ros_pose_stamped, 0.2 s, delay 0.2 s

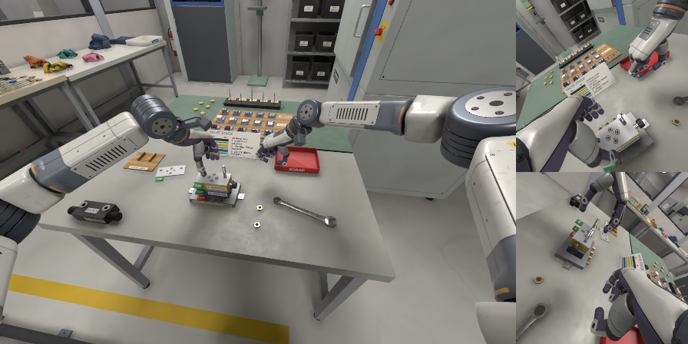R 644 -76 93, -1 0 -100, 36 93 0, 16, tips 17 25 107, 17 69 108, 6 44 74, -10 40 66, -22 39 60. L 593 127 144, -12 -15 -98, -96 27 7, 70, tips 15 -4 124, 21 -90 125, 4 -89 125, -12 -90 122, -27 -92 108. Base. Head -2 43. Camera 133 -4 533, 73 -3 -68, -4 -100 0
right_pose: {position: {x: 0.6443, y: -0.0759, z: 0.0934}, orientation: {x: -0.182, y: -0.983, z: 0.001, w: 0.003}}
right_gripper: {position: 0.0163}
right_thumb: {thumb_x: 0.0170, thumb_y: 0.0250, thumb_z: 0.1067}
right_index: {index_x: 0.0170, index_y: 0.0690, index_z: 0.1078}
right_middle: {middle_x: 0.0060, middle_y: 0.0436, middle_z: 0.0741}
right_ring: {ring_x: -0.0100, ring_y: 0.0404, ring_z: 0.0662}
right_little: {little_x: -0.0216, little_y: 0.0388, little_z: 0.0597}
left_pose: {position: {x: 0.5935, y: 0.1271, z: 0.1443}, orientation: {x: 0.603, y: -0.792, z: 0.024, w: 0.091}}
left_gripper: {position: 0.0704}
left_thumb: {thumb_x: 0.0152, thumb_y: -0.0040, thumb_z: 0.1240}
left_index: {index_x: 0.0210, index_y: -0.0895, index_z: 0.1251}
left_middle: {middle_x: 0.0038, middle_y: -0.0893, middle_z: 0.1253}
left_ring: {ring_x: -0.0123, ring_y: -0.0899, ring_z: 0.1217}
left_little: {little_x: -0.0270, little_y: -0.0921, little_z: 0.1081}
base: {forward: 0.0000, left: 0.0000, turn_left: 0.000}
head: {pan: -0.043, tilt: 0.749}

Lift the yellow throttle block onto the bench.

right_gripper: {position: 0.0164}
right_thumb: {thumb_x: 0.0169, thumb_y: 0.0250, thumb_z: 0.1059}
right_index: {index_x: 0.0167, index_y: 0.0692, index_z: 0.1076}
right_middle: {middle_x: 0.0058, middle_y: 0.0438, middle_z: 0.0736}
right_ring: {ring_x: -0.0100, ring_y: 0.0406, ring_z: 0.0661}
right_little: {little_x: -0.0214, little_y: 0.0388, little_z: 0.0597}
left_pose: {position: {x: 0.5936, y: 0.1270, z: 0.0999}, orientation: {x: 0.603, y: -0.792, z: 0.025, w: 0.091}}
left_gripper: {position: 0.0707}
left_thumb: {thumb_x: 0.0153, thumb_y: -0.0037, thumb_z: 0.1240}
left_index: {index_x: 0.0210, index_y: -0.0897, index_z: 0.1251}
left_middle: {middle_x: 0.0038, middle_y: -0.0895, middle_z: 0.1253}
left_ring: {ring_x: -0.0123, ring_y: -0.0901, ring_z: 0.1217}
left_little: {little_x: -0.0271, little_y: -0.0922, little_z: 0.1080}
